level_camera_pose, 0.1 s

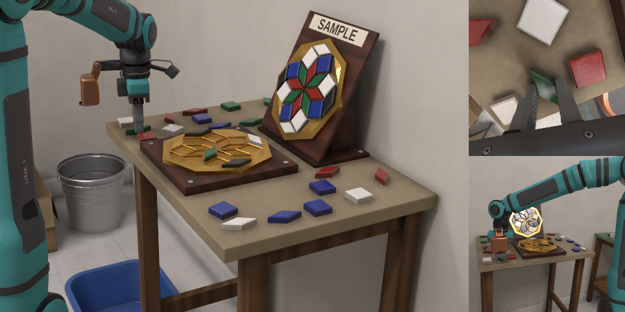R -219 559 1466, 0 100 0, 23 0 -97, 25. Camera 579, 1 40 92, 100 -1 0
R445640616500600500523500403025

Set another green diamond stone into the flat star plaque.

R445636617500600500523500403000
